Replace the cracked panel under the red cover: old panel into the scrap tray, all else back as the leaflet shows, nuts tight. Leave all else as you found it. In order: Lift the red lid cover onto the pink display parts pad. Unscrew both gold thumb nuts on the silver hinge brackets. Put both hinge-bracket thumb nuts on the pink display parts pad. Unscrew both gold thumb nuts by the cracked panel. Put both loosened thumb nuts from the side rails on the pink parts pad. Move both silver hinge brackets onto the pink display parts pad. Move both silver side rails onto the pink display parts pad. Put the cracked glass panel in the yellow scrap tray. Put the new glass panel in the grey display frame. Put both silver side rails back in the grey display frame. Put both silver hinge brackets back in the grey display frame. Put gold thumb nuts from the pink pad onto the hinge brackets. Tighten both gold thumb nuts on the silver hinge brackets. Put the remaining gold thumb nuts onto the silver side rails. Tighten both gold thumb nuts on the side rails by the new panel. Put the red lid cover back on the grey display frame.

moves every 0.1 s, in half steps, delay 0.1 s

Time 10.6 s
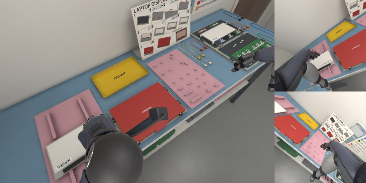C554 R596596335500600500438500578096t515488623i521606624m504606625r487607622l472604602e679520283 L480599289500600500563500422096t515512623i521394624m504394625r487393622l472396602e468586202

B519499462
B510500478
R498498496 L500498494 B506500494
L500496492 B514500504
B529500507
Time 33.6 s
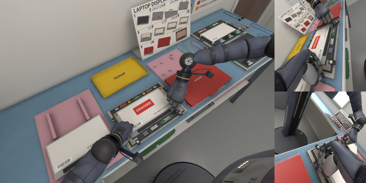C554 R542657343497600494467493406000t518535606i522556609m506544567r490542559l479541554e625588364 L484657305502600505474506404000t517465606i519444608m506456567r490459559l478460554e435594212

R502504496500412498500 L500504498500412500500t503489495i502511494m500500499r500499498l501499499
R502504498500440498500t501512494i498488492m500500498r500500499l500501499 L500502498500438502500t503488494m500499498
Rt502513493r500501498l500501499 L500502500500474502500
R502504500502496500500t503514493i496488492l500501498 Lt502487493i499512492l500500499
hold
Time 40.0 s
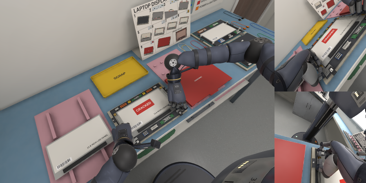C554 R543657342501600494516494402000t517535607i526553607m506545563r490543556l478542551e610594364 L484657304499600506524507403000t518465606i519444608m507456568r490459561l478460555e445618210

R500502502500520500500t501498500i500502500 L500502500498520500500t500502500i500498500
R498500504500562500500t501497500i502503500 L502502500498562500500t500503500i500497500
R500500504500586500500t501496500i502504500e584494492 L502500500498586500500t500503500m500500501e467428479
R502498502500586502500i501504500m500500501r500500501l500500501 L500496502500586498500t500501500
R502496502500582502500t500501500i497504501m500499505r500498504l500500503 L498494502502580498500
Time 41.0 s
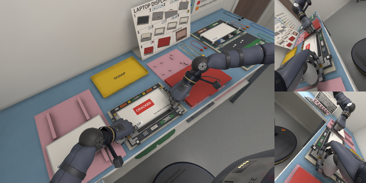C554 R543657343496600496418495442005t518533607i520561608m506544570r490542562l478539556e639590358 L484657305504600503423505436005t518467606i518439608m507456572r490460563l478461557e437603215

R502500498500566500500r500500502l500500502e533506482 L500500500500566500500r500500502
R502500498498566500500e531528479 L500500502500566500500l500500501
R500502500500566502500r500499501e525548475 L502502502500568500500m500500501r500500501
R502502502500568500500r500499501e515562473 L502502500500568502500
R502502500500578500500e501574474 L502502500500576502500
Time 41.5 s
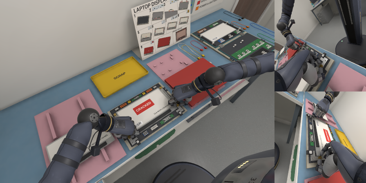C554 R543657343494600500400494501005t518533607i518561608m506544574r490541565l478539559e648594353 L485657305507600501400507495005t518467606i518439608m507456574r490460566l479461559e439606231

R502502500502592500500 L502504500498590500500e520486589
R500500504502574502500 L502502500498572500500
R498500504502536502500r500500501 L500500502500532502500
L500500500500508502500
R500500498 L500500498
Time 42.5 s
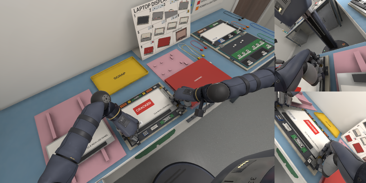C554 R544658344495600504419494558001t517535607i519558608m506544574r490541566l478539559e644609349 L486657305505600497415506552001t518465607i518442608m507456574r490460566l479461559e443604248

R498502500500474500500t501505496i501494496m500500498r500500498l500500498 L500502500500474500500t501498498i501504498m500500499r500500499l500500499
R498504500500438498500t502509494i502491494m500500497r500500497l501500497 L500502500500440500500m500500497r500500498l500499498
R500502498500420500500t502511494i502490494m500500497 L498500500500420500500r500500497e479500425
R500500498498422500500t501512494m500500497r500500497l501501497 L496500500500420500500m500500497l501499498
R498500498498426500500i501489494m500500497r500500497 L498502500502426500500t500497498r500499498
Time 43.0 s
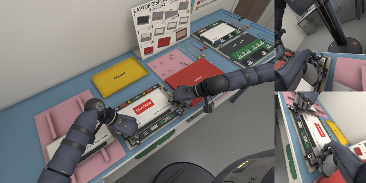C554 R543658344495600502403495523000t518535606i520557607m506544571r490540564l479539557e648602350 L486657305505600499401506516000t518465606i519443608m507456572r490460564l478460558e440604238

R498500498498428500500m500500497l500500498 L498502500502428500500i500504498
R498500498500430502500m500500497r500500497l500500498 L498502498500428498500m500500499l500500499
R498500498500430502500 L496502498500430498500e491484438
R500500498500426500500m500500497r500500497l500501498 L496502498500428500500
R500500496500420500500 L496502498500422502500
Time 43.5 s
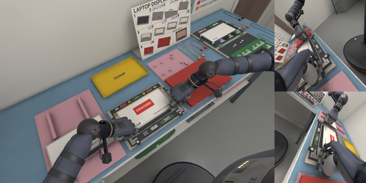C554 R543658343495600498407494463000t518536606i520557608m507544567r491540560l479540554e643597355 L485657305506600502411506455000t517465606i518443608m507456570r490459562l479460556e437602219

R500500496500418500500t502511494m500500497r499501498l500501498 L498502498500418502500e510518450
R500500496500418500500 L500502498502418500500e524550453
R500500496500418500500 L500502498502418500500e536574464
R500500496500412500500m500501499r500501499l500501499 L500502498500414500500e543586482
R502502496500404500500e407498516 L500502498500404502500t501496499i501504498m500500499r500500499
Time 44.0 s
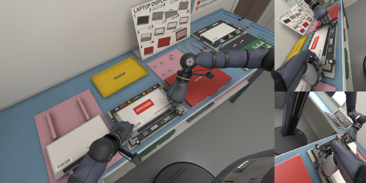C554 R542658343498600494465494407000t518536606i520557608m507544564r490541557l478541551e626601360 L484657305502600505471506404000t517465605i519443607m507456570r490459562l479460556e441610207

R502500496500422500500 L498500498502420502500
R502500498502462498500r500501499e462490506 L498500500502458500500t501494498i501506497m500500498r500500498l500500499
hold
Lt501492497i501507497m500500498r500499498l500500498
Ll500499498
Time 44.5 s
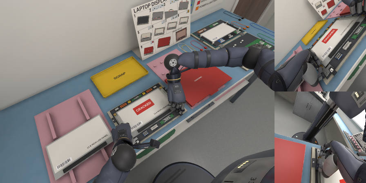C554 R542657342501600494517494402000t518535607i520556608m507545563r490542556l478542551e610600363 L484657304500600506524506403000t518465606i519444607m507456568r490459561l479460555e448623209

R502500500500500500500t501506497i500494497 L500502500t501496498i501504498l500500499
R502500500500498500500t500499500i500499500 L502502498500498502500t500500499i500500499m500500501r500501501l500500501
R502500502502522500500t500498500i500502500 L502502498498520502500t500502500i500498500r500501501
R500500502502566500500t500497500i500503500 L502502500498566500500t500503500i500497500
R502498504502590500500t500497500i500504500e590494490 L502500502498592500500e455420484
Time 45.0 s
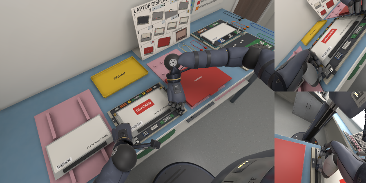C554 R543657342501600494512494401002t518534607i520557608m507545563r490543556l478542551e612600362 L484657304499600506519506402001t518466605i519443607m507456568r490459560l478460555e448622208

R502498504500592502500 L502496502500592500500t500501500e452408508
R500498504500588502500t500499500i500502500m500499503r500499502l500499501 L498494502502586498500e459412524
R500498502500584502500t500501500i499501500m500499507r500497503l501497503 L496496502502580498500i499498500m500500503r500500502l500500502
R500498502500580502500m500498507r500498506l500499504 L498498502500578498500m500500505r500500503
R502500502500578500500m500499507r500499504l500499503 L502498502500578498500r499499503
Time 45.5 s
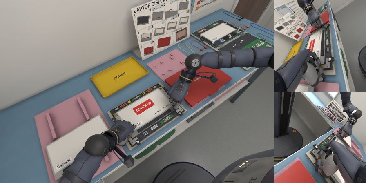C554 R543657343497600496436494424006t518532607i520561608m507544566r490541557l478541552e634598358 L484657305502600504442505419004t518468606i519441608m507456568r490459561l478460555e438602211

R502500502500576500500m500500505r500500503l500499506 L502496502500576498500r500500502l500500502
R502500500502574502500i499500500r500500502 L502498502500574498500m499500502r500500502
R502500498500572502500r500500502e535504480 L502500502500574500500
R502500498500572502500r500500502e527532475 L502502502500574500500r500500502e507502572
R502502500500572500500r500500502l501500501e517554471 L502502502500572500500t499500501r500501501l501501501
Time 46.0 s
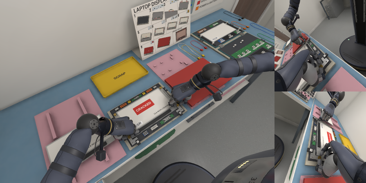C554 R543657344495600499403495477005t518532607i518561608m507543573r490540563l478539559e647596353 L485657305506600501405506470005t518468606i518439608m506456573r490459564l478460558e438605226

R502502500500580500500r500500502e503572468 L500502500500578500500r500501501
R502502500502592500500r500500502 L502504498500590502500
R502500502502580502500m500500501 L502502500500578502500
R500498502502544502500 L500500502498540500500
L500500500498512500500
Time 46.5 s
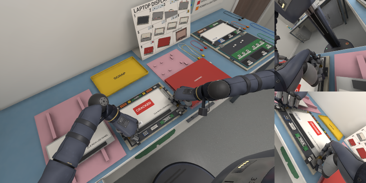C554 R544657343494600503416494555005t518533607i518561608m507543574r490540566l479539560e646612346 L486657305506600498413506549005t517468607i518439608m506456574r490460566l479461559e443604247

hold
hold
R500502502500498498500t500505500i501494500 L500500500500496502500t500495500i500505500
R498502502500496498500
R498500500500494500500 L500500500500496500500
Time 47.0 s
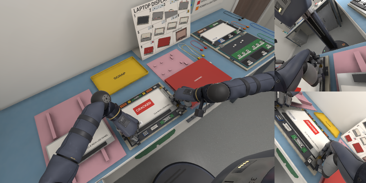C554 R544657343495600504420494559004t518533607i518561608m507543574r490540566l479539560e645614346 L486657304505600496416506553005t517468607i518439608m506456574r490460566l479461559e444604248

R498500500500488500500t500500499i500498499 L500500500500488500500t500502500i500503500
R498502500500458500500t501504496i501494496m500500498r500501498l500501498 L500502500500456500500t501499498i501504498r500500499
R498502498500426498500t501509494i502490493m500500497r500500497l501500497 L498502500500426500500m500500498r500499498l500500498e477500429
R500500498498416500500t501511494i502490493m500500497 L496502500500416500500t501496498i501504498m500500497r500500497
R500500498498420502500t501512495i502489494m500500497r500500497l501500497 L496500500502420500500l500500498
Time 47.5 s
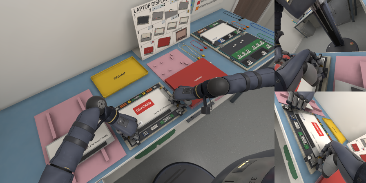C554 R543658344495600503405495531000t518535606i519557608m507543573r490540564l479539558e648607348 L486657305505600498403506524000t517465606i519443608m506456573r490460565l479461559e441605240

R500500500500426502500m500500497r500500497 L496500498502424500500m500500498r500500498
R498500500500426500500m500500497l500500497 L498502498500426500500l500499499
R498500500500424500500i503488493m500500497r500500497l500500498 L498502498500424498500m500500499
R498500498498422500500 L498502498502422500500
R498500498498418500500t501511494m500500497r500501497l500501498 L498502498500418500500
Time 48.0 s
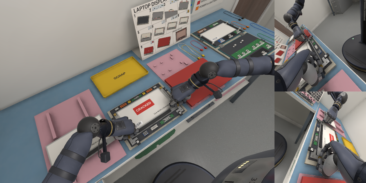C554 R543658343495600498408495460000t518536606i518557608m507543568r491540560l479539554e645601353 L485657305505600502412505453000t518465606i519443608m506456570r490460562l478460556e438604220

R498500498500414500500e431514523 L498504498500416500500e512522445
R498500496500412500500m500500497l500501498 L500504498502414500500e530560449
R500500496500410500500r499501499 L500502496502412500500e546588460
R500500496500406500500 L500504496500406500500e553594482
R500500496500402498500m500501499r499501499l500501499e403492518 L500504498500400500500
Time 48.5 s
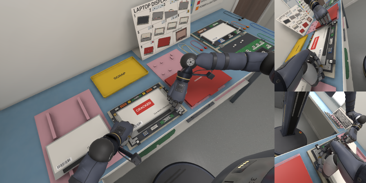C554 R542658343497600495466494406000t518535606i518557609m507544564r490541557l479540552e626605359 L484657305502600505471506404000t517465606i519443608m506456570r490460562l478460556e443613206

R500500498500426498500 L500502498502422500500
R500500498500466498500 L500500500502462502500
Rm500501499r500502499
L500502500
R500500500500500500500i502489493
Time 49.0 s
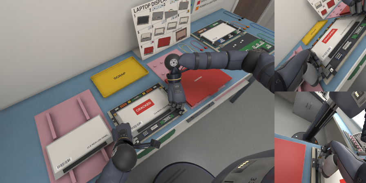C554 R543657342501600494516494402000t518535606i519556609m507545563r490542556l478541551e611604361 L484657304499600506524507403000t518465606i519444608m506456570r490460562l478460556e451626208

R500500500500498500500t501505497i501494497r500499500 Lt500498499i500502499
Rt500499500i501500500m500499501 L500502500498498500500t500501500i500499500
R500500502500524500500t500498500i500502500 L500502500498524500500t500502500i500498500
R500498502500568500500t500497501i500503500 L502502500498570500500t500503500i500497500
R502498502500592500500t500496501i499503500e592492490 L502498500500594500500t500503500
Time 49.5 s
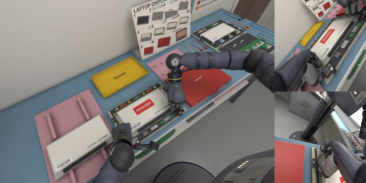C554 R542657342500600494503494400002t518534606i519558609m507544563r490542556l478541551e613604361 L484658304499600505510505401002t517467606i519442608m506456570r490460562l478460556e450625208

R502498504500594500500t500497500 L502494502502594498500t500501500e450412504
R502498504500590500500t500500499i500503499m500500503r500499503l500499501 L500496502502588498500i500498500e451408526
R502498502500586502500i500502499m500500506r500499504l500498505 L494496502500584498500i499498500m500500502r500500502l500500501
R502500500500586502500r500499508l500499504 L496498502500584498500m500500503l500501502
R502500502500582502500m499500506r500499506 L502498504502582498500m500500503l500501503
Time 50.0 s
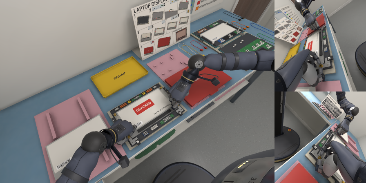C554 R543657343496600496427495432006t518532606i518562608m507544568r490541559l478540554e636601357 L484657305503600504432505427005t517468606i518439608m506457571r490460563l478460557e439606211

R502500502500578500500m499499505l501499503 L504498502502578498500m500500502r500500502
R502500500500576500500r500500502 L502498502500576498500m500500502
R502500498500576502500m500500502r500500502l501499503e533522472 L500500502500578500500l501500501e507502576
R502502498500576502500i500499500e524552465 L502502500500578502500
R502504498500580500500m500501501l500500502e508578460 L504502500500580502500
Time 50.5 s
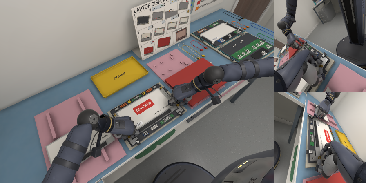C554 R543657343494600500400494498005t518532606i518562608m506543573r490540565l479539558e648600351 L485657305506600501401506492005t517468606i518438608m506457574r490460566l479461560e440607228

R502502500502592498500m500500501 L502502500498592500500
R502500502502592500500e469584469 L500502500498588500500
R500498504502556502500 L500502502498552502500
hold
L500500498
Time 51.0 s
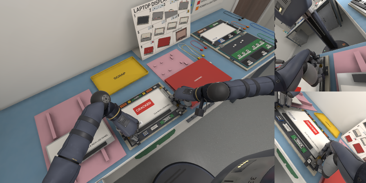C554 R543657344494600503419493559005t518532606i518561608m506543574r490540566l479539559e646619342 L485657305506600496415507553005t517468606i518438608m506457574r490460566l479461560e445607248

hold
Rt500505500i501495500 Lt500495500i501505500
R500502500500498500500 L500500500500498500500
R500502500500496500500i500495500 L502500500500496500500i501505500
R500500500500496500500t500498500i500495500 L502500500502494500500i500500499
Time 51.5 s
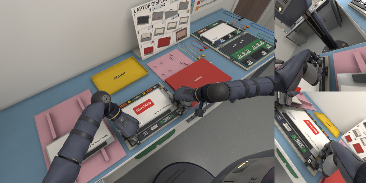C554 R543657344495600504419493558000t518535606i519558608m506543574r490540566l479539559e645619342 L485657304505600496415506552000t517465606i519442608m506457574r490460566l479461560e445607248

R498500500500484498500t500501499i500497498m500500499 L500500500500484500500t500500499i500503498l500500499
R498504500500448498500t501506496i502493495m500500497r500500497l501501498 L500502500500448500500t500499498i500504498m500500498r500500498l500500498
R500504498498418498500t501510494i502491493 L498502500500418500500t501498498m500500497r500500497
R500500498498414500500t501510495i502491495m500500497r500500497l501500497e514424533 L496500500500416500500m500500497l500500498e478498417
R498500498498422502500t501511495i502489495m500500497r500500497l500500498e498426538 L496502500500422500500m500500497l500499498
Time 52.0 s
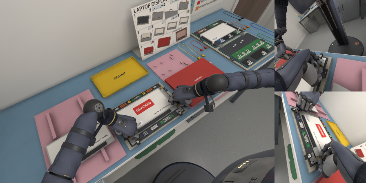C554 R543658344495600502404495526000t518535606i519557607m506543572r490540564l479539558e649611345 L486657305505600498402506519001t517465606i519443607m506457573r490460564l479461558e442608238

R500500500500426502500m500500497r500500497l500500498e483444533 L496502500502424500500r499499499
R500500498500424500500i500489494m500500497r500500497l500500498 L496502498502422500500t500497499
R498500496500422500500m500500497r500500497l501501498 L496502498502422500500
R500500496498420502500 L498502498500420500500
R498500498498418502500m500500497r500501497l500501498 L498502498500418500500
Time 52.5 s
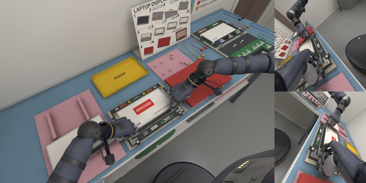C554 R543657343495600498411495455000t517535606i520557608m506543567r490540560l479540554e643600354 L485657305505600503414505449000t518465606i519443607m506457570r490459562l479460556e438606218

R498500498500416500500 L498504498500416500500e512520447
R498502498500412500500 L500504498502414500500e532560454
R498502498500410500500t502511494m500501498r499501499l500501498 L500502498502412500500e551588468
R500502498500406500500 L500502498500406500500e556594489
R500502496502404500500 L498502498500402500500
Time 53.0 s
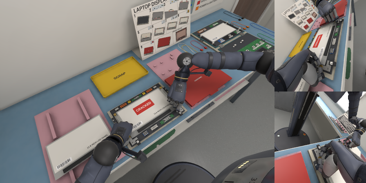C554 R543657342498600494479493402000t517535606i519556608m506544564r490541557l478541552e624604359 L484657305501600505485506401000t517465606i519443607m506457570r490459562l478460556e444616206

R500500498502436498500m500501499r500502499 L498502498502432500500t501495498i501505498m500500499r500500499l500500499
R500500498500476498500
R500502500
Lt500494497i501506497m500499499r500499498l501500499
Rt501509495i502491495 L500502500i501505498
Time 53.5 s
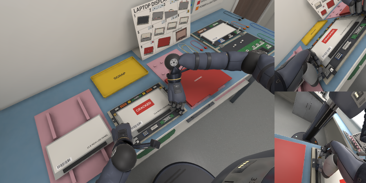C554 R543657342501600493517493402001t518535606i519556608m506545562r490543556l478542551e611605361 L484657304499600506524506403000t518465606i519443608m506457569r490459561l478460555e452627208

R500502500502498500500t501504498i501496498 L500502500498498500500t500498499i500502499m500500499r500500499l500500499
R500500502502500500500t500499500i500501500e502494502 L500502500500500500500t500501500i500499500m500501501r500501501l500500501
R500500502500536500500t500498500i499502500e534494500 L500502500500538500500t500502500i500498500
R500500504500580500500t500496500i499504500 L502502500498580500500t500503501i500497500r500500501l500500501
R502498504500596500500t500496501 L502498502500596500500t500502500e448416492
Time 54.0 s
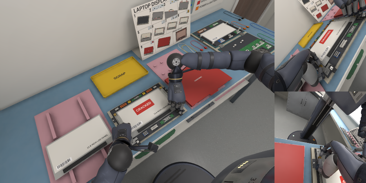C554 R542657342500600494507494400002t518534606i519557608m506545562r490543556l478542551e614604361 L484657304500600506513506401001t518466606i519443607m506457569r490459561l478460555e450625207

R502496502500596502500t500498500 L502494502502596500500e447406514
R500496502500592502500t500501500i500502500m500499502r500499501l500499501 L496494502502590500500t500499500i499498500m500500501r500500501e455416530
R500498502498588502500m500499506r500500503 L496496502500586498500m500500503r500500502l500500502
R502498502498586502500r500499504l500499504 L498498504500584498500m500500504l501501503
R502500502500582500500m500500506r500497505 L502498504500582498500m500500502r500500502
